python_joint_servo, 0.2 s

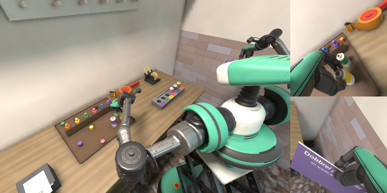R joints 130 87 -73 117 -95 106 -136, 395 -394 342, 0 0 -100, 94 -33 0, 0, tips 15 39 124, 23 52 126, 5 52 125, -10 43 56, -22 42 51. L joints 85 106 -77 123 64 -61 55, 436 473 103, 4 -3 -100, -88 -48 -2, 27, tips 15 -25 124, 24 -67 125, 6 -66 125, -10 -40 62, -21 -40 56. Torso joints 212. Base. Camera -177 538 717, 72 -27 -63, -34 -94 2
right.servo_j([2.267, 1.520, -1.278, 2.046, -1.663, 1.856, -2.376])
right.gripper.move(0.000)
right.move_thumb(0.015, 0.039, 0.124)
right.move_index(0.023, 0.052, 0.126)
right.move_middle(0.005, 0.052, 0.125)
right.move_ring(-0.010, 0.043, 0.056)
right.move_little(-0.022, 0.042, 0.051)
left.servo_j([1.489, 1.852, -1.340, 2.144, 1.121, -1.061, 0.962])
left.gripper.move(0.027)
left.move_thumb(0.015, -0.025, 0.124)
left.move_index(0.024, -0.067, 0.125)
left.move_middle(0.006, -0.066, 0.125)
left.move_ring(-0.010, -0.040, 0.062)
left.move_little(-0.021, -0.040, 0.056)
torso.move(0.212)
base.move(0.000, 0.000, 0.000)

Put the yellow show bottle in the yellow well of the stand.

right.servo_j([2.266, 1.519, -1.278, 2.044, -1.663, 1.856, -2.376])
right.move_thumb(0.016, 0.058, 0.117)
right.move_index(0.021, 0.042, 0.122)
right.move_middle(0.005, 0.044, 0.121)
right.move_little(-0.021, 0.042, 0.051)
left.servo_j([1.532, 1.816, -1.220, 2.141, 1.209, -1.209, 0.924])
left.gripper.move(0.012)
left.move_thumb(0.016, -0.035, 0.122)
left.move_index(0.023, -0.061, 0.124)
left.move_middle(0.006, -0.063, 0.124)
left.move_ring(-0.010, -0.040, 0.059)
left.move_little(-0.021, -0.040, 0.054)
